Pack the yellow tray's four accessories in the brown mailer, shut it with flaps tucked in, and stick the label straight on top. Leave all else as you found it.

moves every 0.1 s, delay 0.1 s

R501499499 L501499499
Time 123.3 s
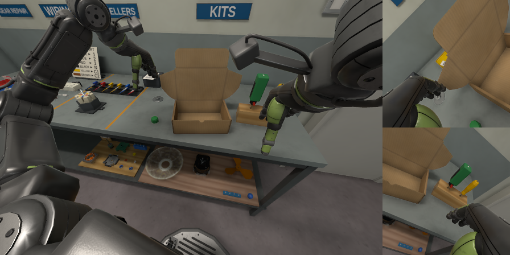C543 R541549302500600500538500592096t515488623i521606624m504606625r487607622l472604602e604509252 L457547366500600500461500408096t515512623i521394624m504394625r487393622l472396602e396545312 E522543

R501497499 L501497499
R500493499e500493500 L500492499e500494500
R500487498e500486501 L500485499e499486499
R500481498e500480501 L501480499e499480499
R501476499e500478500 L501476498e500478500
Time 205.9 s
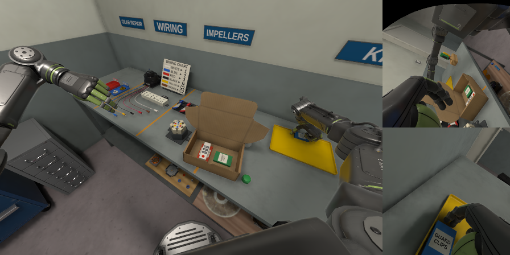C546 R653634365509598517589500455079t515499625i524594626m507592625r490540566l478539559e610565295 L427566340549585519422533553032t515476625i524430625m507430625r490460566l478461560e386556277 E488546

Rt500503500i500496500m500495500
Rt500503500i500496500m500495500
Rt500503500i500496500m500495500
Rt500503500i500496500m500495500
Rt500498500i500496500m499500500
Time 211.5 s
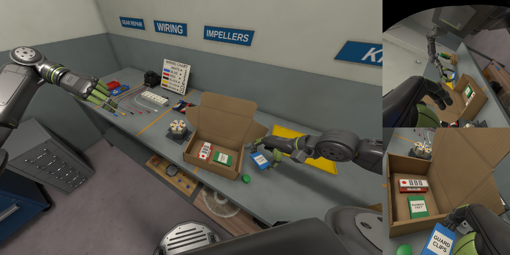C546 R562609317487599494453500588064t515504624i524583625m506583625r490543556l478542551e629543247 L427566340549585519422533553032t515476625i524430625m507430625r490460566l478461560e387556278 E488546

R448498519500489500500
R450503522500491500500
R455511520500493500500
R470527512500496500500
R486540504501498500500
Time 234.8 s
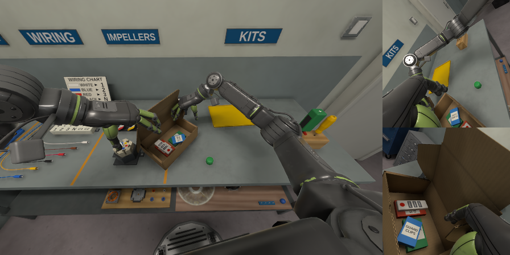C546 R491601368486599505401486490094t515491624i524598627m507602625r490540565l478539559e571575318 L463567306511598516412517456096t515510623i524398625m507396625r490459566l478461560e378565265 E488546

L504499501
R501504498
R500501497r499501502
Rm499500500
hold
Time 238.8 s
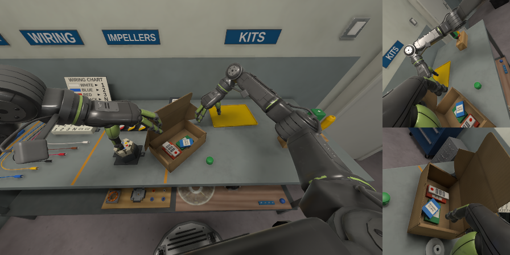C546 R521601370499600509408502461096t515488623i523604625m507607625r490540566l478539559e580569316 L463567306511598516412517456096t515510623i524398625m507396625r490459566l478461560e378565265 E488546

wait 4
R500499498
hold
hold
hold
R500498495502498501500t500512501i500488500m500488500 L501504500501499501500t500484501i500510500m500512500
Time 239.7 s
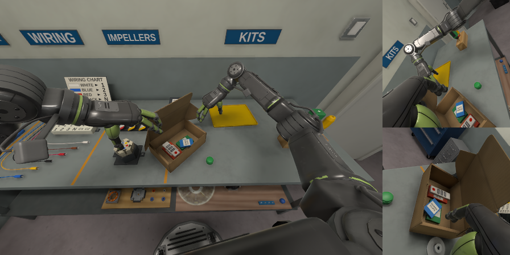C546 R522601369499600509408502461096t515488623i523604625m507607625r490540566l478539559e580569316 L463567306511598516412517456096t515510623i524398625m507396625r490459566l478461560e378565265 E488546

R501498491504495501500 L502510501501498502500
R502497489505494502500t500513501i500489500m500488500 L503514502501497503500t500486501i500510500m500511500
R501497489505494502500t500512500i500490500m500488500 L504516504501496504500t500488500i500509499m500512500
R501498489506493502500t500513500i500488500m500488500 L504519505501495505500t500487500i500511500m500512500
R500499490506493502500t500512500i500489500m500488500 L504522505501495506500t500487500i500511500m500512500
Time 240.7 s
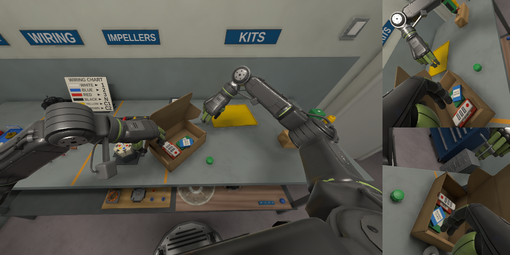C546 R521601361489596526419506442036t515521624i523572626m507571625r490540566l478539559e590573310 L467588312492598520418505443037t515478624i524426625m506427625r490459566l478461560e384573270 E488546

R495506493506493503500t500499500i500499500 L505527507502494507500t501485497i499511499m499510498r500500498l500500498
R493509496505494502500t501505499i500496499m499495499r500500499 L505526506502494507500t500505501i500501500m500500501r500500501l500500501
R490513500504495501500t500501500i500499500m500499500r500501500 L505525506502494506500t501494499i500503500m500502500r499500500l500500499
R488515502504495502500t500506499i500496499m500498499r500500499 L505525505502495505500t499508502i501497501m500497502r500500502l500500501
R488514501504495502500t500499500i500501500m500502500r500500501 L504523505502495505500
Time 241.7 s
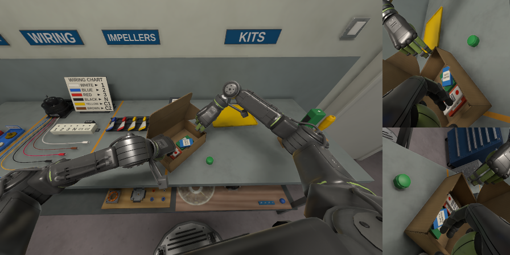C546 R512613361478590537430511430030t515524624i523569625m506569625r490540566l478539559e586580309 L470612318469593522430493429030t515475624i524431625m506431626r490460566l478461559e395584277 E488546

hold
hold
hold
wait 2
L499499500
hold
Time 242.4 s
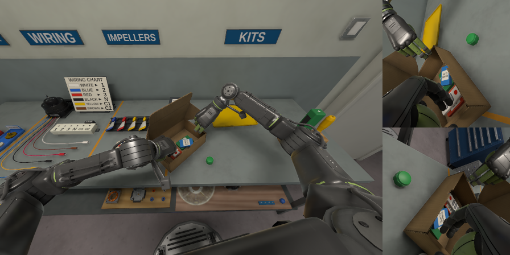C546 R511614362478590537430512429030t515524624i523569625m506569625r490540566l478539559e586580310 L471613319469593522430493429030t515475624i524431625m506431626r490460566l478461559e395584276 E488546

hold
hold
R497504502 L497505501500499500500
R495510505 L494512502
R495515504 L494516502
R497516501 L497517501
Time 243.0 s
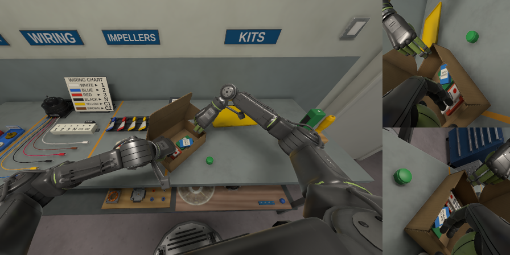C546 R510617363478590537430512429030t515524624i523569625m506569625r490540566l478539559e583581310 L469617320469593521430493429030t515475624i524431625m506431626r490460566l478461559e394586274 E488546

R499514499 L499516499
R500511499 L500512498
R500506499 L500507499
L500502499
hold
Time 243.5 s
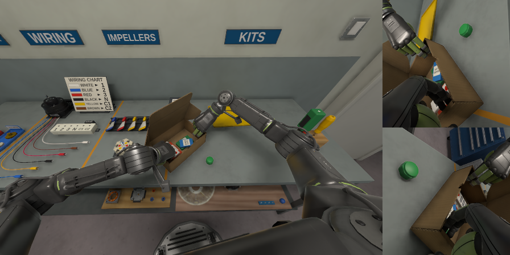C546 R510623364478590537430512429030t515524624i523569625m506569625r490540566l478539559e583584309 L469624320469593521430493429030t515475624i524431625m506431626r490460566l478461559e394589272 E488546

hold
Rt500504500i500496500m500496500 Lt500495500i500504500m500506500
hold
Rt500504500m500496500 L499499499500500501500i500504500m500506500
Rt500503500i500496500m500496500 Lt500496500i500505500m500506500
Rt500503500i500496500m500496500 L500499499t500497500m500506500
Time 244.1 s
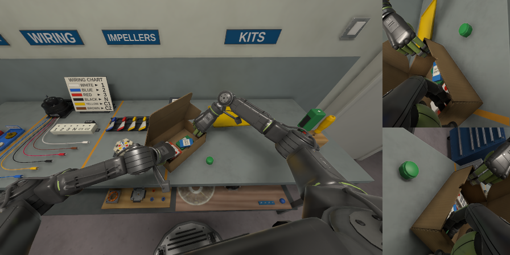C546 R510623364478590537430512429022t515528624i523565625m506565625r490540566l478539559e583584309 L469624320468592521430493429020t515471624i524435625m506437626r490460566l478461559e394588272 E488546

Rt500503500i500496500m500496500 Lt500497500i500505500m500506499
Rt500503500i500496500m500496500 Lt500496500i500505500m500503499
Rt500503500i500496500m500496500 Lt500496500i500505500m500500499
Rt500503500i500496500m500496500 Lt500496500i500505500
Rt500498500i500501500m500495500 Lt500496500i499500500
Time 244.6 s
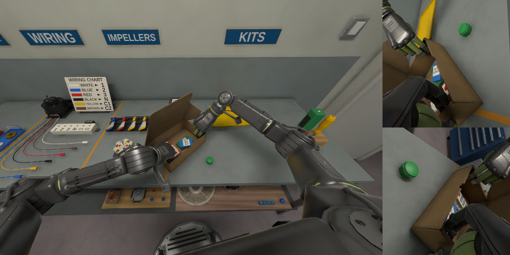C546 R510623363478590537430512429012t515533624i524560625m506560625r490540566l478539559e583584309 L469624320468592521430493429009t515465624i524441626m506441625r490460566l478461559e394589272 E488546

Rt500501499i500499499m500499499r500500499 Lt500496500
Rt500506498i499496498m500498498r500500498l501500499 Lt500498500i499504499m500501500
Rt501513496i499493498m500495497r500500497l501500497 Lt501494498i499508498m500504499r500500498l501500499
R500499499t501513496i499493498m500494497r500500497 Lt501488495i499511496m500507497r500500497l501500497
Ri499493498r500500497 Lt501486494i498511496m499507496
Rr500500497l501500498 Lt501485495m499507497r500500497
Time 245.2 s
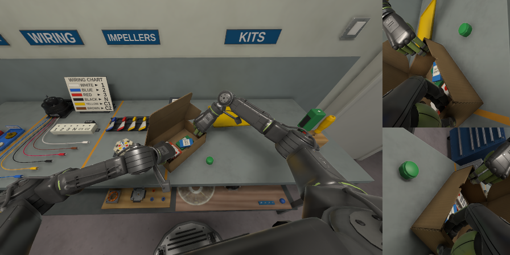C546 R510623363478590537430512429006t516537623i524558625m507558624r490540563l479539556e583584309 L469624320468592521430493429005t515463624i524443626m506442624r490460564l479461557e394589272 E488546

Ri499493498m499494498r500500497l501500498 Lr500500497l501500498
Rr500500497l500500498 Ll501499498
Rt501510497r500500497l500500498 Li498511497r500500497l500499498
Ll500500498
Rr500501498l500501498 Lr500499497l500500498
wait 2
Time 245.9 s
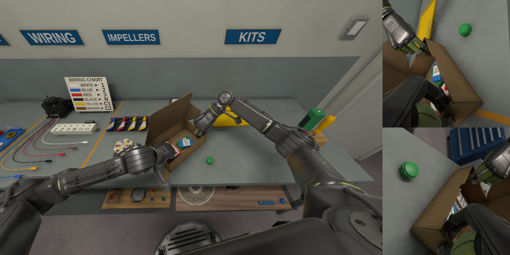C546 R510623363478590537430512429006t516537623i524558625m506557625r490540558l479540552e583584309 L469623320468592521430493429005t515462624i524443626m506442625r490459558l479460553e394589272 E488546

Rm500494497r500501499l500501499 Lr500499498l500499499
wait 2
R499499496500502500500r499501499l500501499 L495499499500502500500r499499499l500499499
R496499491500506500500e507499497 L487499500500506500500
R494498485500509500500 L480499500500509500500
R494498481500511500500r500502499 L478499499501511500500e475484482
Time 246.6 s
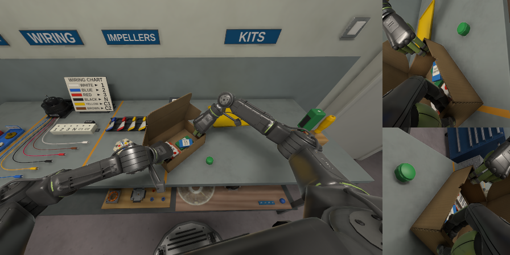C546 R509623360481590539425512435006t516537623i524558625m506557624r490542556l478542551e586583308 L464623320470593524425493434005t515462624i524443626m506442625r490458556l478458551e389586268 E488546

R495499480500511500500t501512496i499492497 L479499498501512500500e478484482
R496499479500511500500 L481498498500512500500
R497498479500511500500 L484499498500511500500
R499499477500511500500 L486499497500511500500
R500499476500511500500 L488499496500512500500
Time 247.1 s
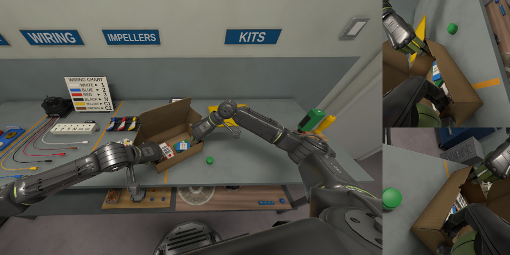C546 R507623349489590542413512452005t516537623i524558625m506557624r490543555l478542550e593585302 L456623320476592530413494451005t515463624i524443626m506442625r490458556l478458551e379579259 E488546

R501499474501512500500 L490499495500512500500
R502499473500512500500 L492499495500511501500
R503499473500511500500 L493499494500511501500
R502499473500511500500 L494499494500511500500
R502498472500511499500 L494499495500511500500
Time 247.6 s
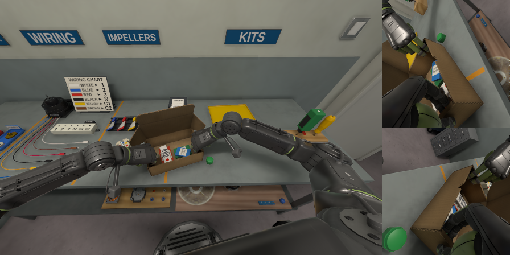C546 R508623336498590544405512472005t516537623i524558625m506557624r490543555l478542550e600586296 L452623318483592535405493471005t515463624i524443626m506442625r490458556l478458551e374574254 E488546

R501498474500510499500 L495499495500511500500
R501498478500509500500 L496499496500509500500
R501499485500506500500 L498499497500506500500
R501499493500503500500
hold
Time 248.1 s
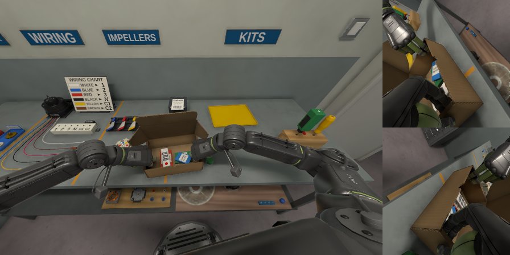C546 R509623326505590543402512485005t516537623i524558625m506557625r490543555l478542550e602588294 L450623317488592537401494484005t515463624i524443626m506442625r490458556l478458551e373572252 E488546

hold
Rt500509497i498494498m500495498 Lt500489496i499508497m500504498r500499500
Rt500503499i499498499m500498499 Lt500496499i500503499m500501499r500499500
Rt500499500i500501500m500501500 Lt500501500i500499500m500499500r500501500
Rt500497500i501503500m500503500 Lt500503500i499497500m500497500r500501500
Rt500495500i501505500m500505500 Lt500505500i500495500m500495500
Rt499489501i500510500m500510500r500498504l500498504 Lt500513500i500486499m500487500r500501504l501502502
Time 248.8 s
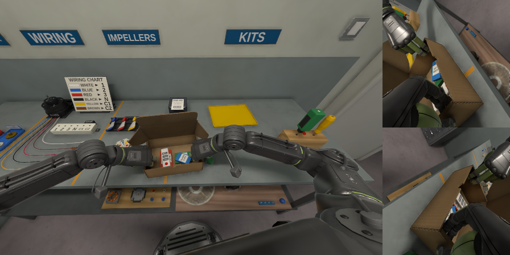C546 R509623326505590543402512485012t516534623i525561625m507560625r490543555l478542550e601588294 L450623317488592537401494484011t515465624i524439626m506439625r490458556l478458551e373572252 E488546

Rt499491501i499508500l500499503 Lt500510500i500489499m500492500l501502505
Rr500498507l501498506 Li499494499r500501507l500501504
Rl501499502 Ll500501503
Rr500500502l501498504 Li500502500r500500504l500500502
Rr500500502 Lr500500502
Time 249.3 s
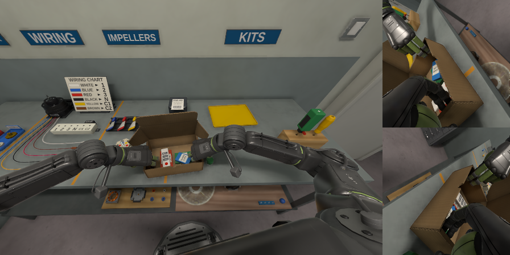C546 R509623326505590543402512485029t515525624i524569625m507569625r490541563l479539557e602587294 L450623317488592537401494484030t515475624i524431625m506431625r490460564l478461556e373572252 E488546

Rr500500502 Lr500500502l500500502
Rl500500502
Rr500500502 Ll500500502
R500497499 L500498499r500500501
R500490497r500499501 L500491497500501501500l501500501
R501481495 L500482495
R505474493502499503500 L498475493501502499500
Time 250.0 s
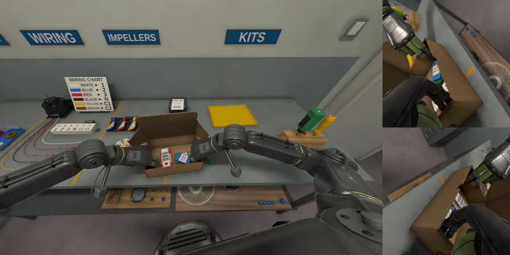C546 R509620326505590543402512485029t515525624i524569625m507569625r490540566l478539559e602586295 L450621316488592537401493485030t515475624i524431625m506431625r490460566l478461559e372571252 E488546

R510472493504498507500 L494473492503504497500
R514477494506496511500 L488476493507508495500
R516483496508495514500 L483482495509510494500
R517487497508495515500 L480487497509511493500
R517489497508495515500 L479489497510512492500
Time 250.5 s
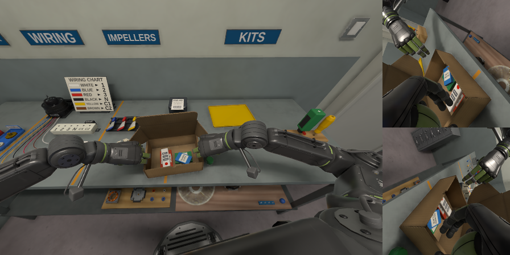C546 R514608324486584552402496480029t515525624i524569625m507569625r490540566l478539559e617575281 L445609314500588547400502497030t515475624i524431625m506431625r490460566l479461559e367565239 E488546

R516490497509494516500 L479489498510512492500
R515489497508494515500 L480489498510511493500
R512491499506496511500 L484491498508509495500
R509494501505498508500 L488494499506507496500
R506496500504498506500 L490495499505506496500
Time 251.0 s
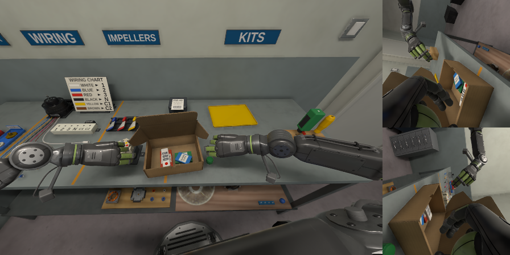C546 R521603323462570560408476469029t515525624i524569625m507569625r490540566l478539559e626557268 L435604313521578559402513517030t515475624i524431625m506431625r490460566l479461559e365562227 E488546

R506496500503499505500 L490494499506506496500
R504497500502499503500 L488493499506507496500
L488493498506507496500
L492496499504505497500
hold
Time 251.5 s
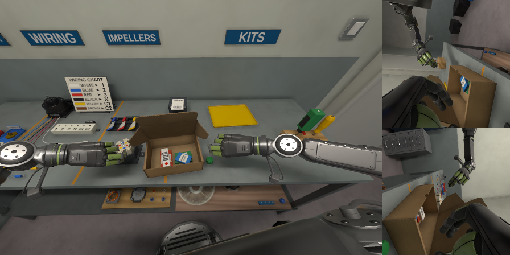C546 R523602323457565562410472467029t515525624i524569625m507569625r490540566l478539559e627554266 L430600313534570564406518529030t515475624i524431625m506431625r490460566l479461559e364561224 E488546

L501499500
hold
hold
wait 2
L501500500
R500499500
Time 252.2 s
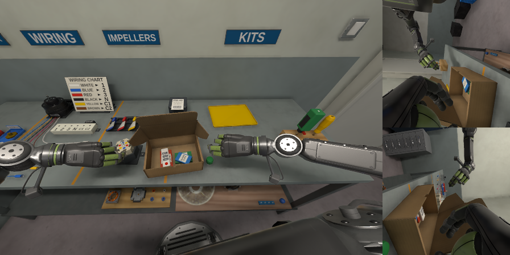C546 R523602323457566562410472467029t515525624i524569625m507569625r490540566l478539559e627554266 L430600313535569563407519531030t515475624i524431625m506431625r490460566l479461559e365561224 E488546

hold
hold
R500499500 L501498500t500499500
R499495506498497499500t500503500m499499500 L505496504497499500500
R498492512495495498500t501508498i500497499m499497499r500501498l501501498 L509493508495498499500
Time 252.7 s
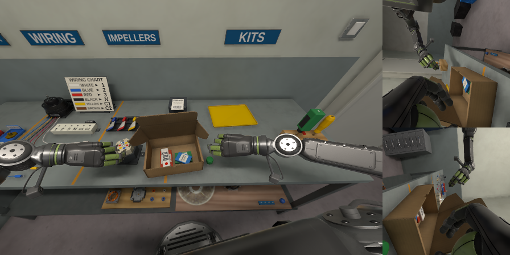C546 R523601324456566561410472465028t515526624i524569625m507569625r490540566l478539559e627556267 L431600314534570562407519530029t515475624i524431625m506431625r490460566l479461559e365562225 E488546

R497490516494495497500t500502500i500499500m500499500r500501500l501500500 L511492511495497499500
R495490516495495497500t500497500r500500501l500500501 L511493513495498499500
R492491514496497498500i500501501 L511493513496499499500e502502519
R489493512497499499500 L511493512497500499500
R487493511498500500500 L511493512498500499500
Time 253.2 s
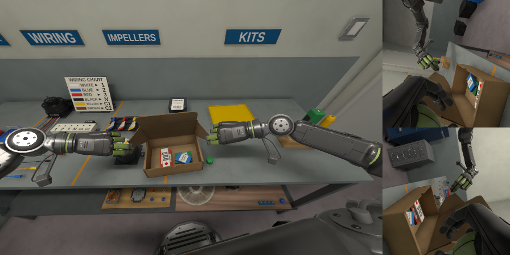C546 R519597332455573551412473462028t515525624i524568625m507568625r490540566l478539560e622566275 L437596320534575557406523526029t515475624i524431625m506431625r490460566l479461559e366564235 E488546

R487493511498500500500 L511494512498500500500
R488493510 L510495511498500500500
R490494509499501500500 L509495510498498499500
R493495506498506501500 L507495507498493498500
R496496503497512502500e500493502 L504495505499487497500
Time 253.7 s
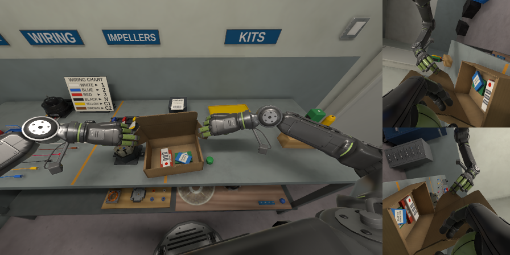C546 R513594337457575550411471466028t515525624i524568625m507568625r490540566l478539560e617571282 L442594326533577555406526520029t515475624i524431625m506431625r490460566l479461559e368565242 E488546

R497495502497514502500 L502495503499484496500
R497495502497514502500 L502496503498483496500
R497496503497515503500 L502497504497483497500
R497496504496515502500 L502497505498483497500
R497497504496514502500 L502496505498483497500
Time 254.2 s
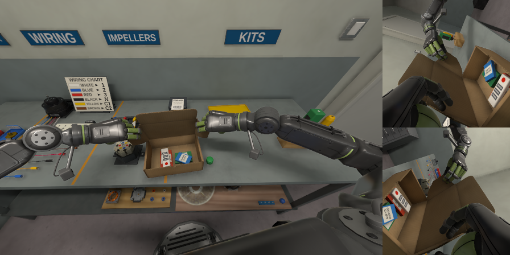C546 R512593339468577555406466493028t515525624i524568625m507568625r490540566l478539560e617570284 L442593329519577560406532489029t515475624i524431625m506431625r490460566l479461559e366562239 E488546

R496496504497514502500 L503496504497483497500m500501500
R496496503497515502500 L504497502497483497500
R496496503497515501500 L506498501498483497500t501500500
R496496502497515501500 L506497501498483497500m501501501e503504508
R495497501498515501500t500501501 L506497501498482498500e504508511
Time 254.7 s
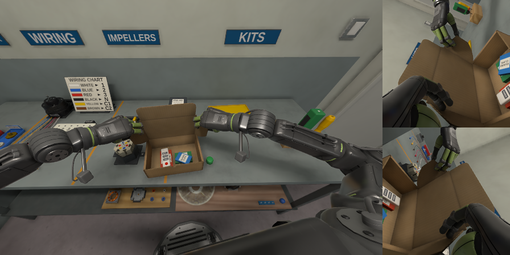C546 R510591342481580557409464520029t515524624i524568625m507568625r490540566l478539560e612577288 L445592331505580560415535460029t514475624i524431625m506431625r490460566l479461559e367561241 E488546

R494498499499515501500 L506498500499482498500m500501500
R494498497499515501500t501502500m499500500 L508499499500482498500m500502500
R494499496500514501500 L508499499500482498500
R494499496500514501500 L507499499501483498500t502499500
R494499497500515501500t502502500 L507499499501483498500
